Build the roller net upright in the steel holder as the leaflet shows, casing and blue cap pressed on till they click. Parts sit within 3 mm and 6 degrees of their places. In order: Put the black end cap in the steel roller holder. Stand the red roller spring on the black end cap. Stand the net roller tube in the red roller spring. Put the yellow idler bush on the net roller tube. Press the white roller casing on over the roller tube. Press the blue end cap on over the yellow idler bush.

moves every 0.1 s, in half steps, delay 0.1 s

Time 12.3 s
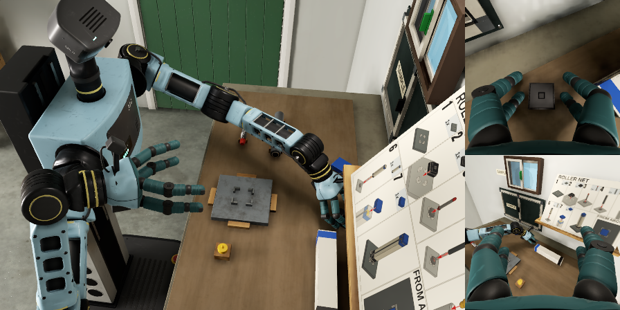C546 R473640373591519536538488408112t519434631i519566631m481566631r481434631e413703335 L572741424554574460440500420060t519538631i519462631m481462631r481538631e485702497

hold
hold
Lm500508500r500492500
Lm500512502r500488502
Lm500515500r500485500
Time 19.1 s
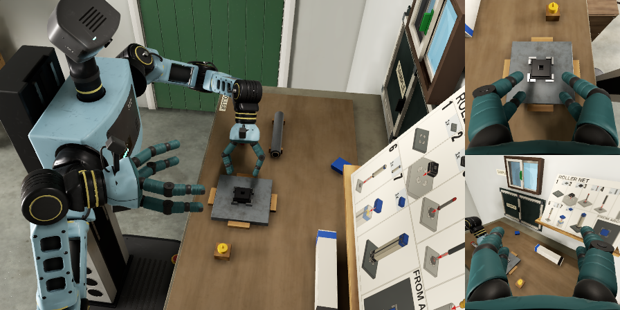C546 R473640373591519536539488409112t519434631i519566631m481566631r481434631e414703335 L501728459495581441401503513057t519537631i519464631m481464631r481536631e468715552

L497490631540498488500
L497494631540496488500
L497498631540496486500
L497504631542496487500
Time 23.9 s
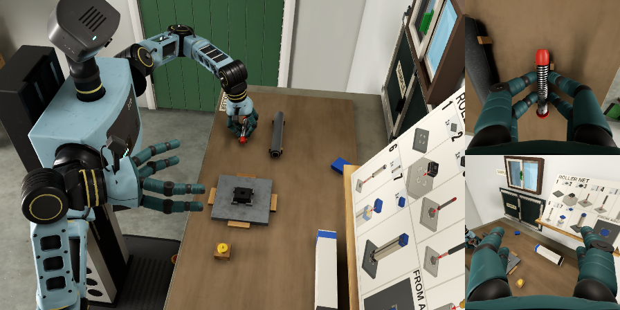C546 R473640373591519536538488409112t519434631i519566631m481566631r481434631e413703335 L504741513516599497402516515012t519514631i519486631m481486631r481514631e450695576

L509442462479498500500
L512448444468498499500
L511458434460498498500
L509464428455496497500
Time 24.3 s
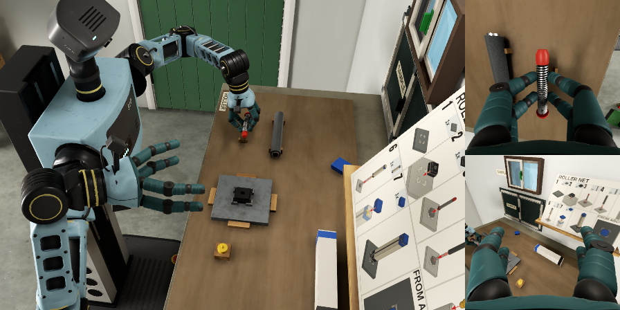C546 R473640373591519536538488408112t519434631i519566631m481566631r481434631e414703335 L505731507516598488402518512012t519514631i519486631m481486631r481514631e453696574

L509470428451496498500
L507474427452496500500
L505478429453498502500
L503480430453498502500
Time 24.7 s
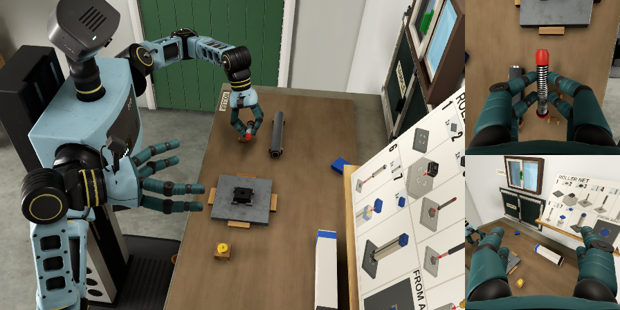C546 R473640373591519536538488409112t519434631i519566631m481566631r481434631e414703335 L507726494517591462402521505012t519514631i519486631m481486631r481514631e454698573

L503482430453498502500
L499484429453498502500
L497486430451498503500e490540486
L496488432451498503500e487546485
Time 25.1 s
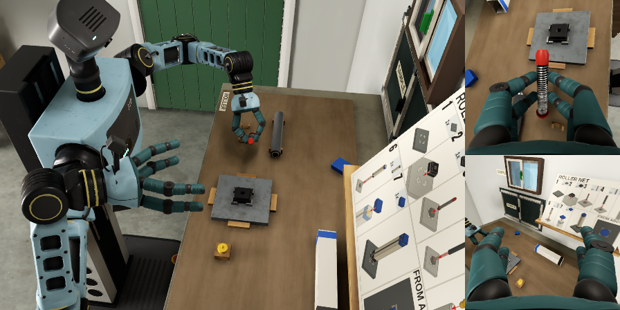C546 R473640373591519536538488409112t519434631i519566631m481566631r481434631e414703335 L508722481516578439402519498012t519514631i519486631m481486631r481514631e453703572

L494488433451498505500
L493488435453500504500
L491490436453500504500
L489492436453502504500
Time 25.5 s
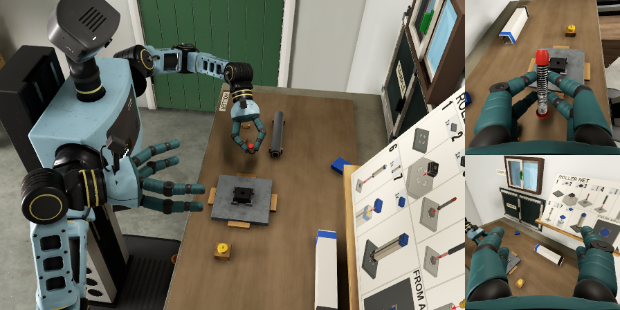C546 R473640373591519536538488409112t519434631i519566631m481566631r481434631e413703335 L507720469515558420401515493012t519514631i519486631m481486631r481514631e452711569

L487494437452502507500
L485494438452502507500
L484494440454502506500
L483496445454504506500
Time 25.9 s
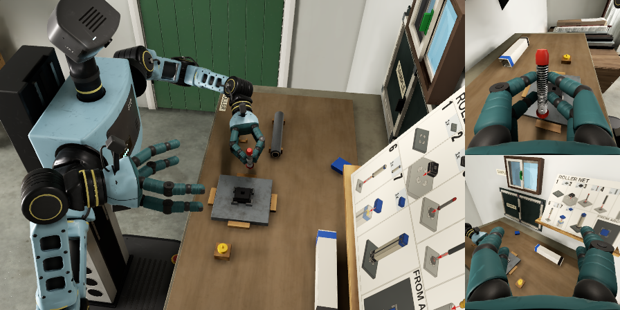C546 R473640373591519536538488409112t519434631i519566631m481566631r481434631e413703335 L505718457512534407401509491012t519514631i519486631m481486631r481514631e449720563

L480500450456504507500
L483504457460504506500
L484508467470504505500
L489512478480502502500
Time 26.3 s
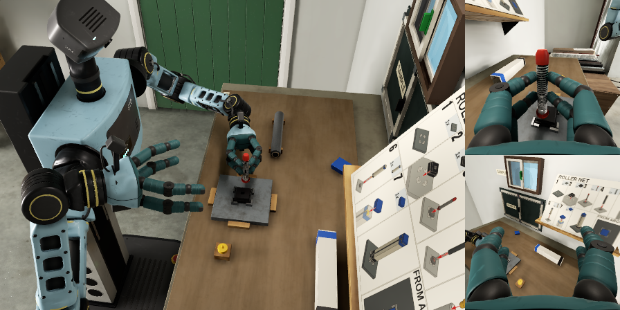C546 R473640373591519536538488408112t519434631i519566631m481566631r481434631e413703335 L502717448509508401400502491012t519514631i519486631m481486631r481514631e444731554

L492510488
hold
hold
hold
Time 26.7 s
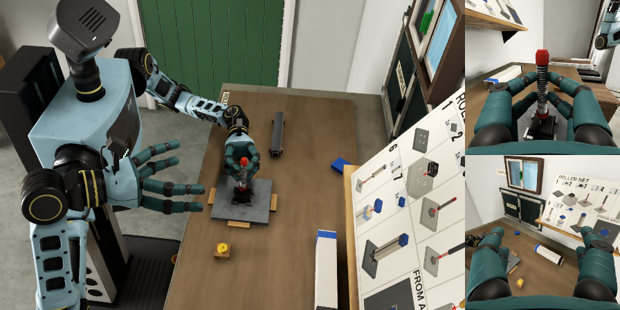C546 R473640373591519536538488408112t519434631i519566631m481566631r481434631e413703335 L501719445508500400400500492012t519514631i519486631m481486631r481514631e441735549

hold
L497504503
L497508503500502500500
L495512504
L497512503497502499500
L497514503
